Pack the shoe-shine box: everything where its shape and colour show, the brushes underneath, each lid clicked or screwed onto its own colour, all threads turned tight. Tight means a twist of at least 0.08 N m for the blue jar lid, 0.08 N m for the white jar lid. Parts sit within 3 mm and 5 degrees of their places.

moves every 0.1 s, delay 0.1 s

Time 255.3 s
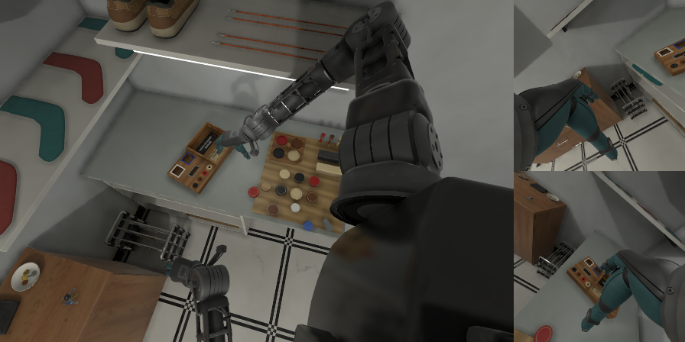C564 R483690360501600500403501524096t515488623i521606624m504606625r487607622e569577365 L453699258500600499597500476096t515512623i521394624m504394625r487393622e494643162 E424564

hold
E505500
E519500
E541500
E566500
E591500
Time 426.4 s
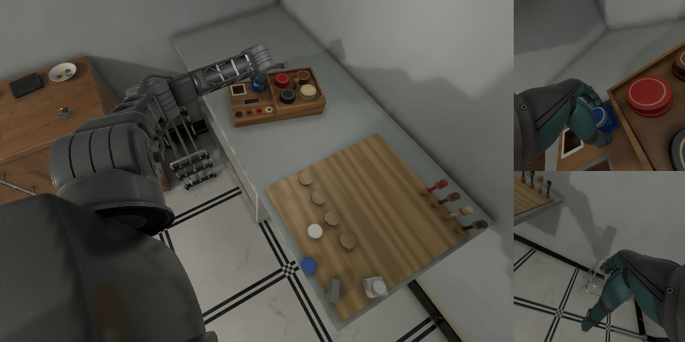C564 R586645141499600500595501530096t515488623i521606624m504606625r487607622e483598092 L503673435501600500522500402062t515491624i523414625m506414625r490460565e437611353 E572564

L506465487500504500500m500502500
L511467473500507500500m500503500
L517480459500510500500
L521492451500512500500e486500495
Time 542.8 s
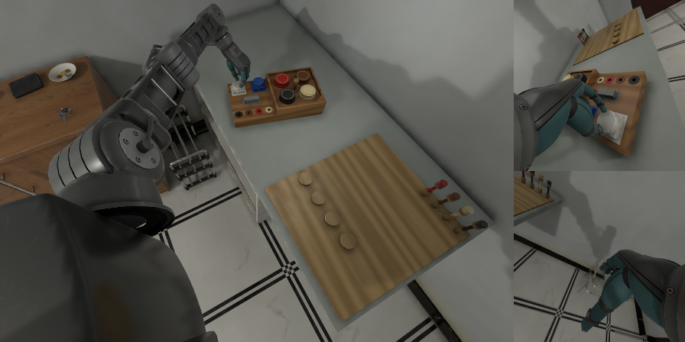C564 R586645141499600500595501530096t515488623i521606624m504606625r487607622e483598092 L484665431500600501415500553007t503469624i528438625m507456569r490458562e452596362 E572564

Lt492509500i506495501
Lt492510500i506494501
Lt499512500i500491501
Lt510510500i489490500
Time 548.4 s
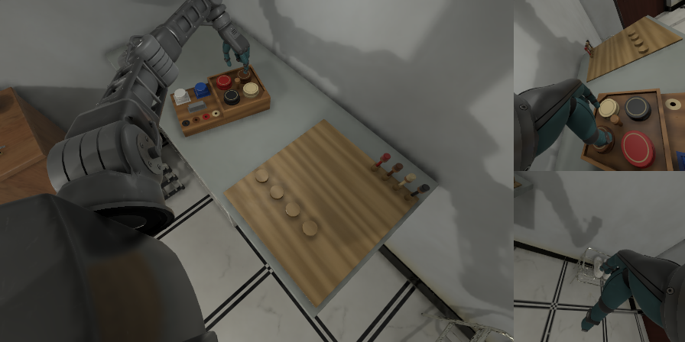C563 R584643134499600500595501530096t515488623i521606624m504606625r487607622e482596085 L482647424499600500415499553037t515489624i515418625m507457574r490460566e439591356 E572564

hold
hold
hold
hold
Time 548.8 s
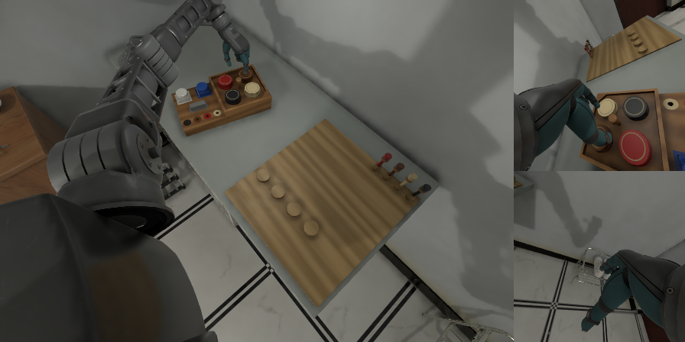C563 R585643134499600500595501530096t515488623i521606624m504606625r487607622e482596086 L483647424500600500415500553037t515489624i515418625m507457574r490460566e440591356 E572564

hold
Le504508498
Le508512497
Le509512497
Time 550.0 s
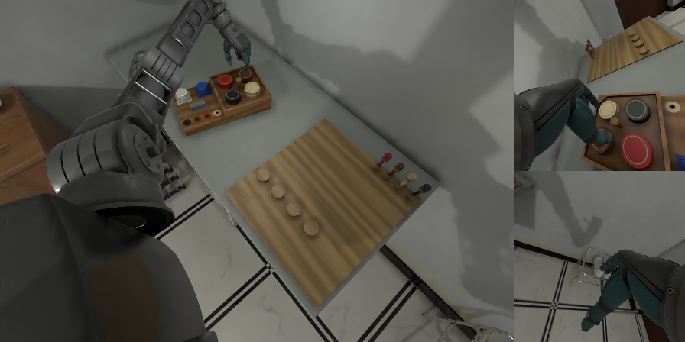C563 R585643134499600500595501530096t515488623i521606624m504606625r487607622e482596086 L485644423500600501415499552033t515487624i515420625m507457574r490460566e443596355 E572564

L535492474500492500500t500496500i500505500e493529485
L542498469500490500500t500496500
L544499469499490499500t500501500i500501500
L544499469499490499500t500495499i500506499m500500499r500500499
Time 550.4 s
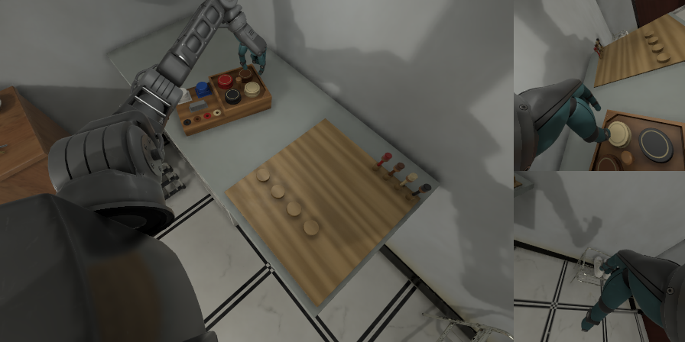C563 R585643134499600500595501530096t515488623i521606624m504606625r487607622e482596086 L501640412499600501409499541026t515482624i515426625m507457574r490460566e439607349 E572564

L544500469500490499500t500498500i500501500m499500500r500501500
L544501468500490500500t500493499i500506499m500500499r500500499
L544500468500490499500t500500501i500498500m500500501r500500501
L544500469500490499500
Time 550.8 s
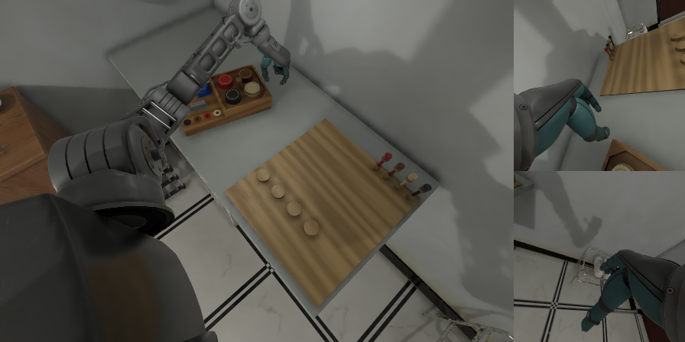C563 R585643134499600500595501530096t515488623i521606624m504606625r487607622e482596086 L519640398499600501404499527020t515478624i515429625m506457574r490460565e441616344 E572564

L544500469499490499500
L544499469499490500500t500501500
L544500469500490500500
L544500469500490499500
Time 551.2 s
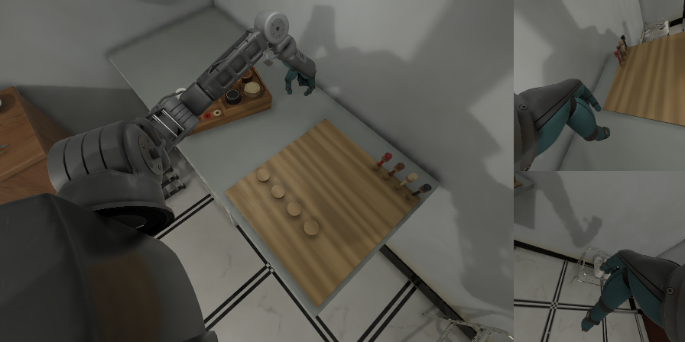C563 R585643134499600500595501530096t515488623i521606624m504606625r487607622e482596086 L538640385499600500401499512023t515480625i515427625m506457575r490460566e447621340 E572564

L544500468500489499500
L544500468500489499500
L544500468500490500500
L544500469500490500500
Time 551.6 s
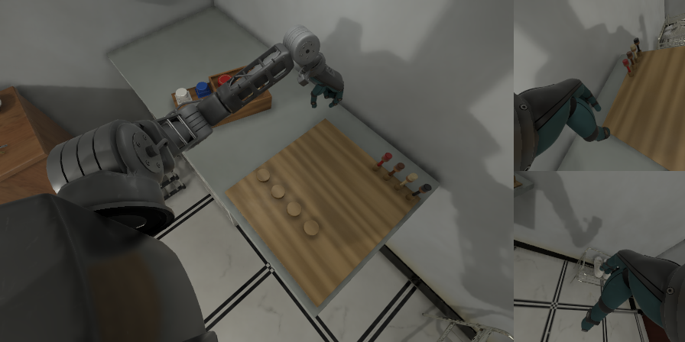C563 R585643134499600500595501530096t515488623i521606624m504606625r487607622e482596086 L557641371500600500400500497023t515480625i515427625m506457575r490460566e456624338 E572564

L544499469500490499500
L543500468500490499500
L543501468500490500500e537504483
L544500469500490500500e539502481
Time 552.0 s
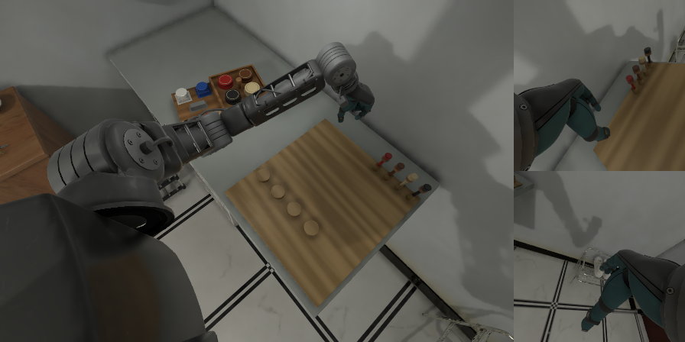C563 R585643134499600500595501530096t515488623i521606624m504606625r487607622e482596086 L575640357500600500402500482023t515480625i515427625m506457575r490460566e470626333 E572564

L544500469500490500500
L544501469500490500500
L543503469500491499500
L538511472500492499500
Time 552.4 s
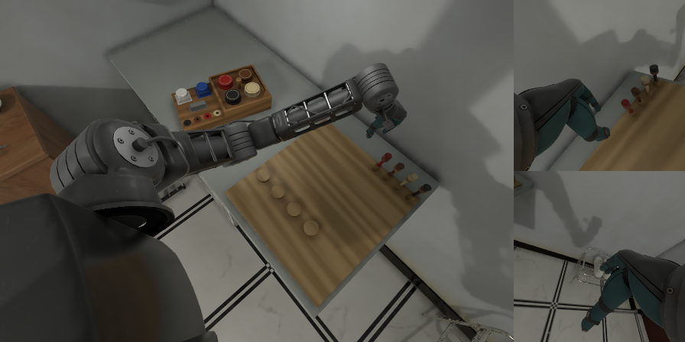C563 R585643134499600500595501530096t515488623i521606624m504606625r487607622e482596086 L594641344499600500406499467023t515480625i515427625m506457575r490460566e487626325 E572564

L531519476500493500500
L519524486500495500500
L508522494
L501514499
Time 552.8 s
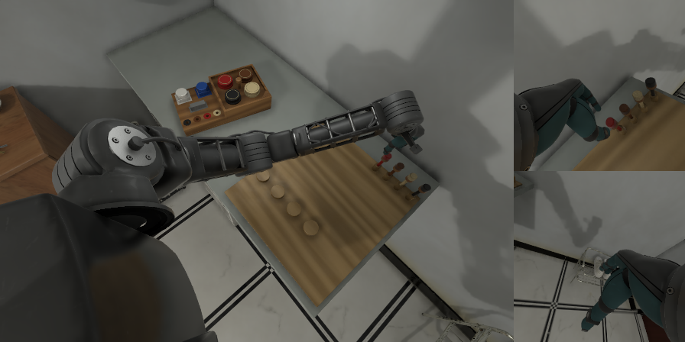C563 R585643134499600500595501530096t515488623i521606624m504606625r487607622e482596086 L606649336499600500409499459023t515480625i515427625m506457575r490460566e497625317 E572564

hold
hold
hold
L502511501t500499500i500499501
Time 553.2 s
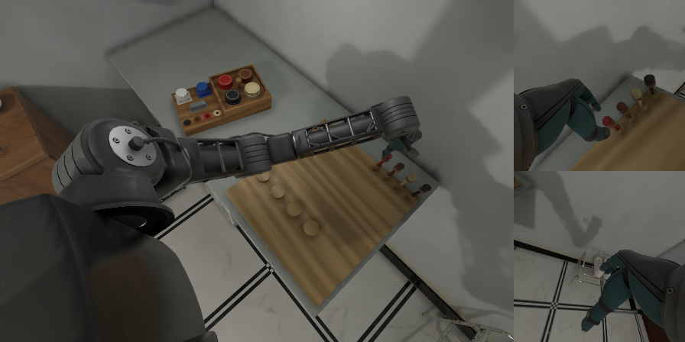C563 R585643134499600500595501530096t515488623i521606624m504606625r487607622e482596086 L606651335500600500409500459023t515480625i515427625m506457575r490460566e496625316 E572564

L503521502499500500500t500494499i500504500m500500499r500500499
L502523500t500498500i500502500
L501518500t500492499i500507499
L500511500t500502500i500499500
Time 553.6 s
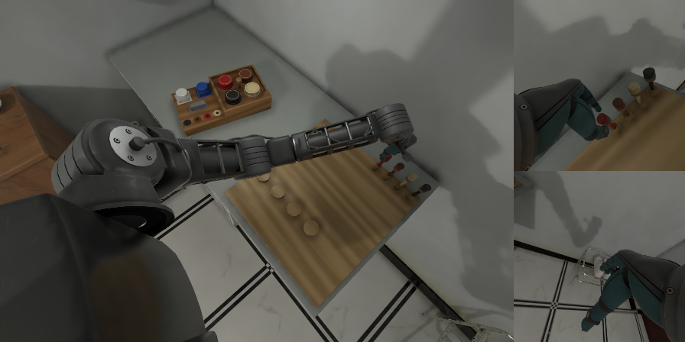C563 R585643134499600500595501530096t515488623i521606624m504606625r487607622e482596086 L607659336499600499409499459019t515477624i515429625m506457574r490460566e496626315 E572564

hold
Lr500500501
hold
Lt500496500i500504500
hold
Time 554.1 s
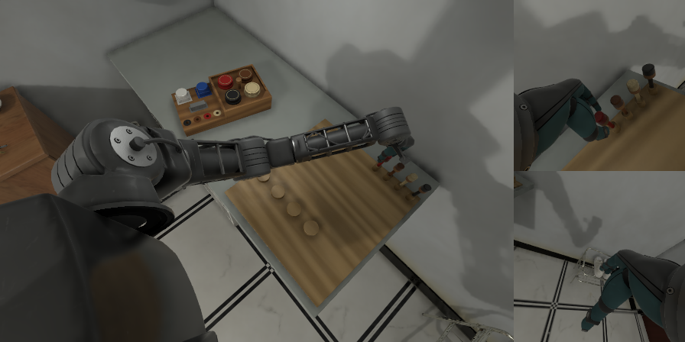C563 R585643134499600500595501530096t515488623i521606624m504606625r487607622e482596086 L607661336500600499409499459021t515478624i516428625m506457574r490460566e496627315 E572564

hold
Lt500496500i500504500
Li500504500
Lt500497500
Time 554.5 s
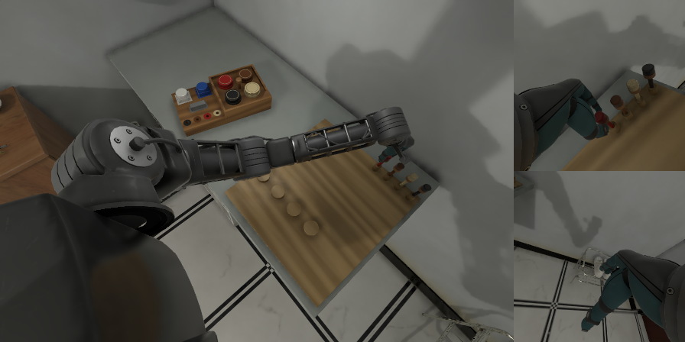C563 R585643134499600500595501530096t515488623i521606624m504606625r487607622e482596086 L607661336500600499409499459014t515474624i516432625m506457574r490460566e496627315 E572564

Lt500497500i500504500
Lt500497500i500504500
Lt500499500i500502500r500500499
Lt500494498i500506498m500500499r500500498
Lt501489497i502511496m500500497r500500497
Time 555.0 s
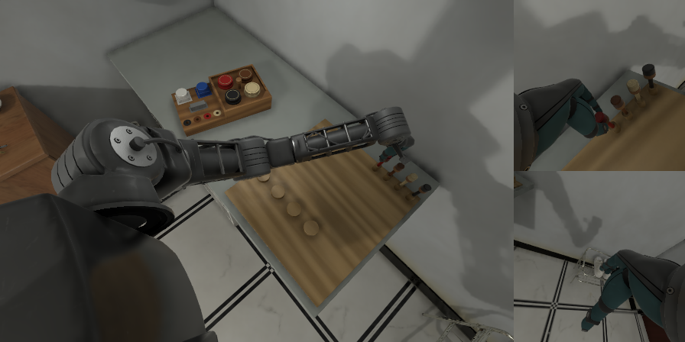C563 R585643134499600500595501530096t515488623i521606624m504606625r487607622e482596086 L607661336500600499409499459010t515472624i516436626m506457574r490460566e496627315 E572564

Lt501488496r500500497
L500498500t501487497i502512497m500500497r500500497
L500487500i501511497m500500497r500500497
L499474500t501488497m500500497r500500497
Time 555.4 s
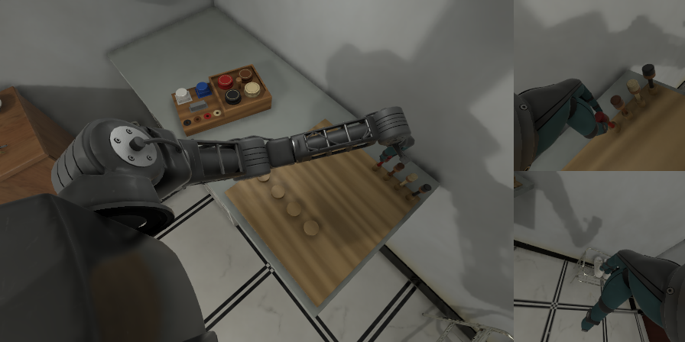C563 R585643134499600500595501530096t515488623i521606624m504606625r487607622e482596086 L606660336500600499409499459008t515470624i516437625m507457570r490460562e496627315 E572564

L494462502500499500500m500500497r500500497
L485457506500498501500
L471464511500497501500m500500497r500499497
L459476514500496500500
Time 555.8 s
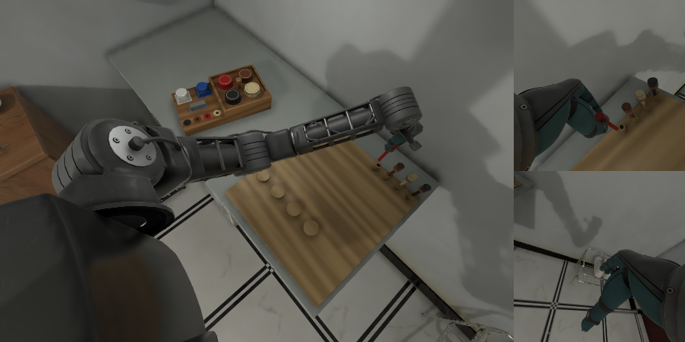C563 R585643134499600500595501530096t515488623i521606624m504606625r487607622e482596086 L602644337500600499410499457008t515470624i516437625m507456567r490460559e496625317 E572564

L451488516500495500500
L449495517500495500500m500499498r500499499
L449499518500495501500
L449500518500495501500
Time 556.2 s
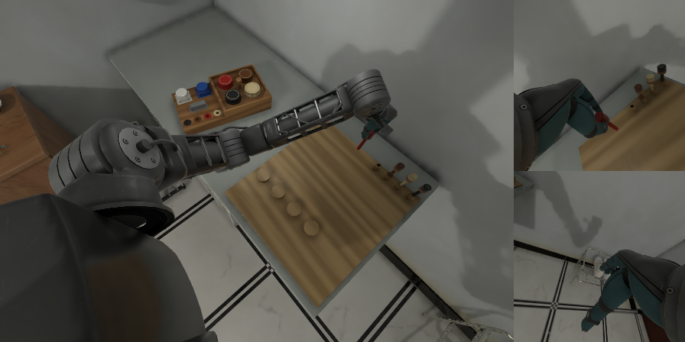C563 R585643134499600500595501530096t515488623i521606624m504606625r487607622e482596086 L582639344500600500413500451009t515470624i516437625m507456564r490458557e482630323 E572564

L449500518500495501500m500499499r500499499
L449501518500495500500
L449501518500495500500
L449500518500495501500
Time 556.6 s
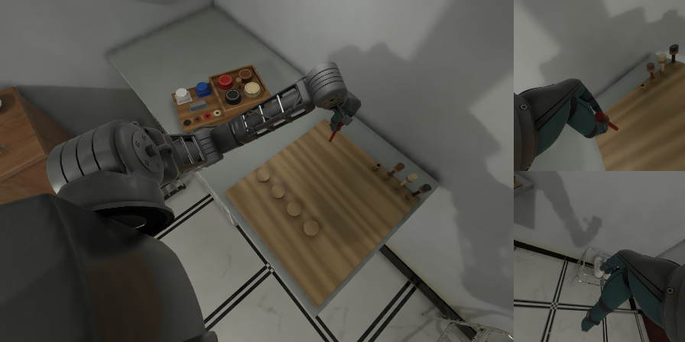C563 R585643134499600500595501530096t515488623i521606624m504606625r487607622e482596086 L560639352500600500417500445009t515470624i516437625m507455563r490457556e463633326 E572564

L449500518500495501500
L449500518500495500500
L449501518500495500500
L449501517500495501500
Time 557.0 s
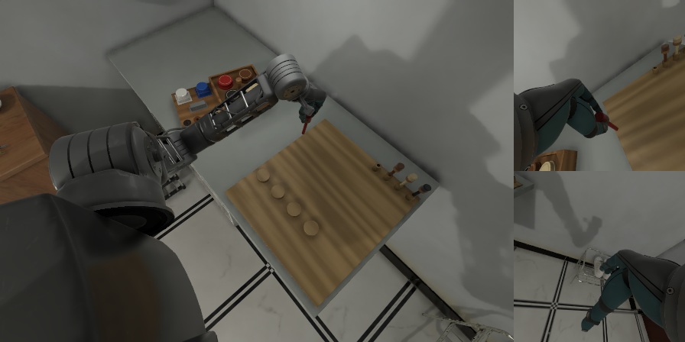C563 R585643134499600500595501530096t515488623i521606624m504606625r487607622e482596086 L535639361500600500422500438009t515470624i516437625m507455563r490457556e440635323 E572564

L449500517500495501500
L449500518500495500500
L449500518500495500500
L449500518500495501500
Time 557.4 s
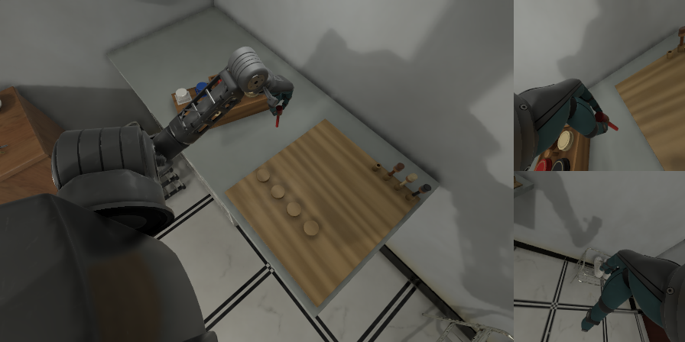C563 R585643134499600500595501530096t515488623i521606624m504606625r487607622e482596086 L516639368501600500426500433009t515470624i516437625m507455563r490457556e429635317 E572564

L450500518500495501500
L450500517500495500500
L449500517500495500500
L449501517500495501500
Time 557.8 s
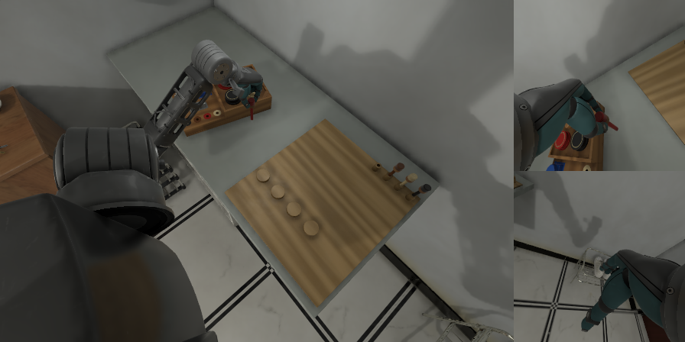C563 R585643134499600500595501530096t515488623i521606624m504606625r487607622e482596086 L494639375501600500431500428009t515470624i516437625m507455563r490457556e418634309 E572564

L449501518501495501500
L449500518501495500500
L449501517500495500500
L450503517500495500500
